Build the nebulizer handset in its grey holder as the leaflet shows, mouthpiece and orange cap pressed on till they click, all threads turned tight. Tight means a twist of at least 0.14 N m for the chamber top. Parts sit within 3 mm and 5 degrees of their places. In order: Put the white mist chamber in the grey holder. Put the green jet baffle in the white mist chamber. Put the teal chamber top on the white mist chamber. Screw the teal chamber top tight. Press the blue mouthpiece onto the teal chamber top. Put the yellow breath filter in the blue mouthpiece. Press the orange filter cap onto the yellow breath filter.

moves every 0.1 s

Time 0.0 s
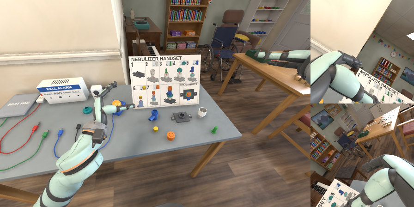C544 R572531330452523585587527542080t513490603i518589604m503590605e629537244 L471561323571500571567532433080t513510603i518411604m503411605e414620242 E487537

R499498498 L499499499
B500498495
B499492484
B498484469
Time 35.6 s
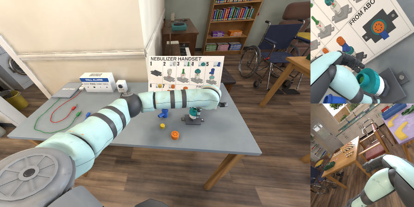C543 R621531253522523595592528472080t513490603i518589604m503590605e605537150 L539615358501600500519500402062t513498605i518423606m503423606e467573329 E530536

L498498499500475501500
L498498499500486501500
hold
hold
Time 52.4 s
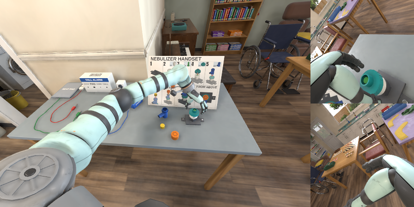C543 R621531253522523595592528472080t513490603i518589604m503590605e605537150 L538611357500600500411500545066t513500605i518422605m503421605e457569332 E530536

L471469506500490499500
L462477508500486499500
L457486509500484500500
L456492509499483500500e453490497
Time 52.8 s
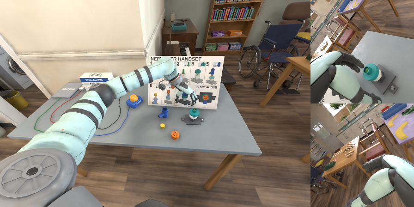C543 R621531252522523595592528472080t513490603i518589604m503590605e606537150 L523601361500600501404500526065t513500605i518422605m503422605e438564333 E530536

L456496509499483500500
L458502509500484501500
L462507509500486501500
L473513506499490500500
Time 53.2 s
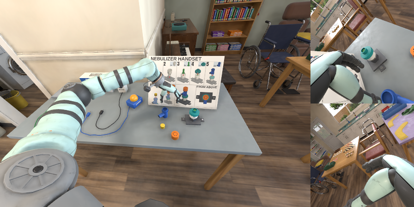C543 R621531253522523595592528472080t513490603i518589604m503590605e606537150 L507602364500600501400500504065t513500605i518422605m503422605e420561330 E530536

L484516503
L493510501500499500500
hold
hold
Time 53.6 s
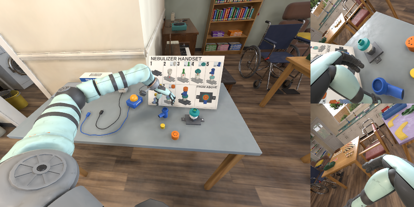C543 R621531253522523595592527472080t513490603i518589604m503590605e606537150 L501607366500600500400500498065t513500605i518422605m503422605e417563328 E530536

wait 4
L500499499
hold
L500498499
hold
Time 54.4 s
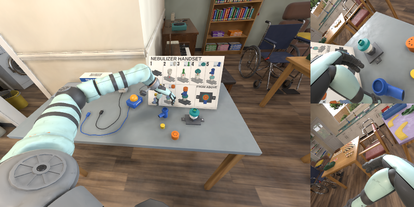C543 R621531253522523595592528472080t513490603i518589604m503590605e606537150 L501607366500600500400500498065t513500605i518422605m503422605e417563328 E530536

hold
L499507499t500496500i500507501m500506500
L499516499t500490500i500513501m500511500
L500519500t500489500i500513500m500512500
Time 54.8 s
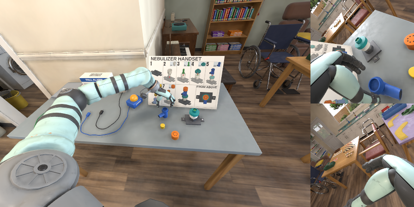C543 R621531253522523595592528472080t513490603i518589604m503590605e606537150 L501610366500600500400500498056t513496605i518428606m503427605e417565328 E530536

L499518500t500490500i500510500m500512500
L499513499t500490500i500511500m500512500
L499507499t500490500i500512500m500512500
L500502499t500490500i500507500m500505500
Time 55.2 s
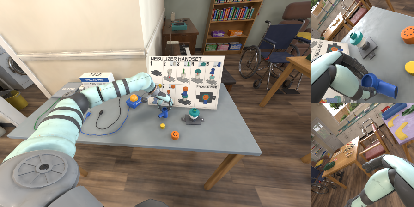C543 R621531253522523595592527472080t513490603i518589604m503590605e606537150 L501617366500600500400500498028t513483605i518443606m503442606e418568327 E530536

L500500499t500490500i500505500m500506500
Lt500491498i500507498m500504499
Lt502482494i499514495m501508497
Lt503474490i499519492m501510495
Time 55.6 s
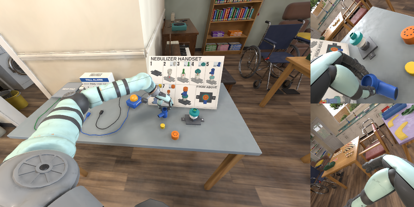C543 R621531253522523595592528472080t513490603i518589604m503590605e606537150 L501617366500600500400500498024t513482605i518446605m503444606e418569327 E530536

Li499517493
Li499516494
hold
Lt503477492i498515494m500507497
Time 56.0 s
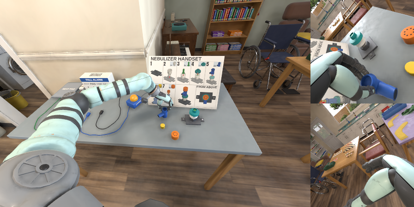C543 R621531253522523595592528472080t513490603i518589604m503590605e606537150 L501617366500600500400500498022t512480604i519446605m504445605e418569327 E530536

Lt503477493
L499497499
L500490499
L503481499500498500500
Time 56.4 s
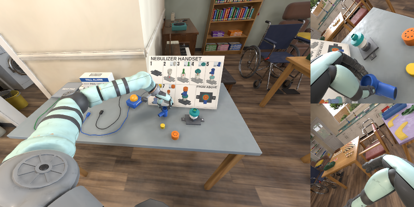C543 R621531253522523595592527472080t513490603i518589604m503590605e606537150 L502615365500600500400500497022t513481604i517446605m503445604e418568327 E530536

L508475497500493500500
L514473496500488500500
L519475494500484500500
L523478494500483499500t503475492i500517494
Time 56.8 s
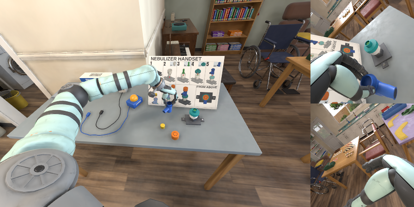C543 R621531253522523595592527472080t513490603i518589604m503590605e606537150 L509604364500600500403500478022t513481604i517446605m503445604e419562329 E530536

L525481494500483499500
L525483493500482499500
L526484493500482499500
L527485493500482499500
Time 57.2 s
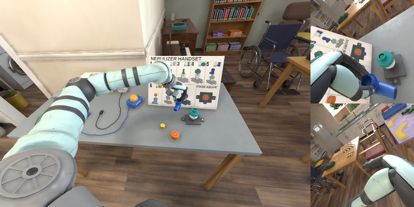C543 R621531253522523595592527472080t513490603i518589604m503590605e606537150 L519598362501600500410501456022t513480604i518446605m503445604e427557332 E530536

L527486493500482499500
L527487492500482499500
L527489492500483499500
L527491493500484499500
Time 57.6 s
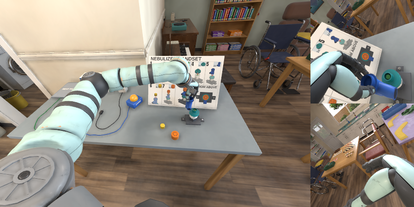C543 R621531253522523595592528472080t513490603i518589604m503590605e606537150 L533593359502600500428502431022t513480604i518446605m503445604e439554335 E530536

L523498494500489500500
L518504495500495500500
L509504497
hold
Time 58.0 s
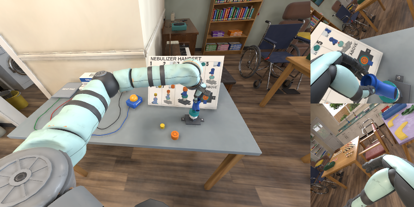C543 R621531253522523595592528472080t513490603i518589604m503590605e605537150 L540594357502600500433501426022t513480604i518446605m503445604e448554335 E530536

hold
hold
hold
hold
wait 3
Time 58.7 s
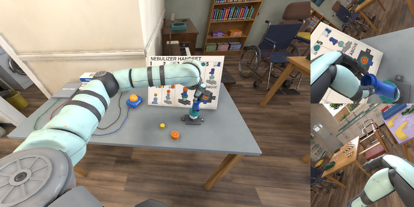C543 R621531253522523595592528472080t513490603i518589604m503590605e605537150 L540594357502600500433502426022t513480604i518446605m503445604e448554335 E530536

L497501500499501498500
L497504500498502497500
L498506500499502498500
L499507500
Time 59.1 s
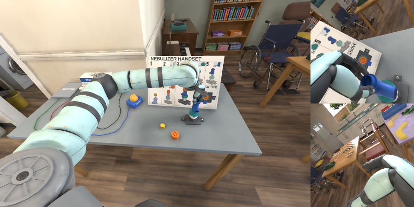C543 R621531253522523595592528472080t513490603i518589604m503590605e606537150 L540596358505600499431502427022t513480604i518446605m503445604e447556335 E530536

L499507499
L499507499
L499509499
L498511500
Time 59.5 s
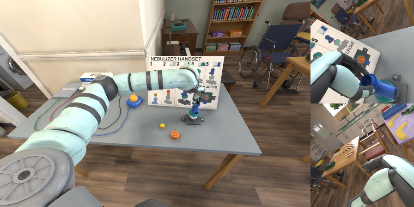C543 R621531253522523595592528472080t513490603i518589604m503590605e606537151 L540599358505600499431503427022t513480604i518446605m503445604e447558335 E530536

L498511500
L498513500
L498513501
L498510501
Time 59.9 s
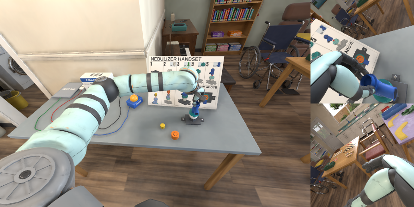C543 R621531253522523595592528472080t513490603i518589604m503590605e606537151 L540600358506600499431503427022t513480604i518446605m503445604e447559336 E530536

hold
hold
L498505500499497501500t502481494i499513495m500505498
L499501500499495501500t500493499i500505499m500502500
L499500500t500501500i500499500m500499500
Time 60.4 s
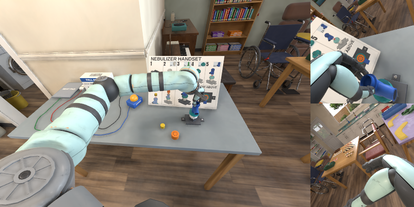C543 R621531253522523595592528472080t513490603i518589604m503590605e606537151 L540600358505600499434503425023t512481604i518446605m503445604e448559335 E530536

Lt501501500i500498500m500499500
L498499499t501501500i500498500m500498500
Lt501502500i500498500m500497500
Lt501505500i500493500m500493501
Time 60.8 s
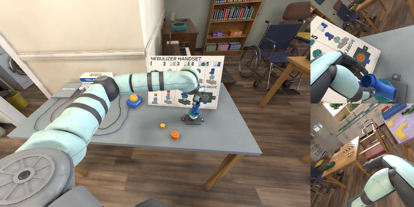C543 R621531253522523595592528472080t513490603i518589604m503590605e606537150 L540600357505600499434502424027t512483604i518443605m503443604e448558335 E530536

Lt501510500i500488500m500486501
Lt500511500i500486500m501480500
Lt500507500m501482500
L499497499t500499500i499499500m500498500
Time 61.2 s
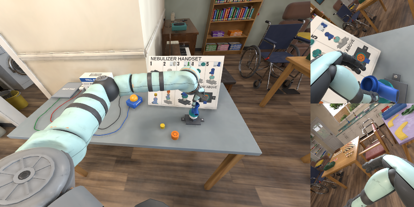C543 R621531253522523595592528472080t513490603i518589604m503590605e605537150 L540600357505600499435502424051t513493604i518430605m503427605e447558335 E530536

L498488499t500502500i499497500m500501500
L494479499t500503500i500496500
L481480496m500499500
L467486492500500501500
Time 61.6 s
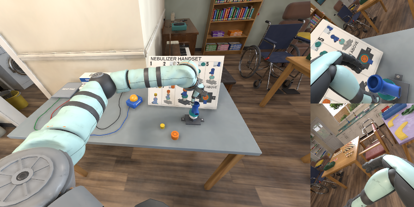C543 R621531252522523595592528472080t513490603i518589604m503590605e605537150 L536594357505600499435502424057t513495604i518426605m503425605e444555335 E530536

L459498490500501501500
L456510489500502502500
L456516489
L458519489500501502500
